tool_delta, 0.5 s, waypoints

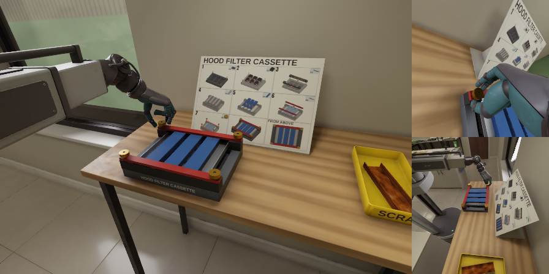R -177 339 708, 0 100 -1, 88 0 47, 33, tips 15 24 122, 24 71 123, 6 72 123, -8 29 70, -17 30 61. Base. Camera 425, -3 50 86, 100 6 0

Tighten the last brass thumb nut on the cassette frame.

R499501500499500376501t500500500i500500500m500500500r499503508l500502510 B500500500
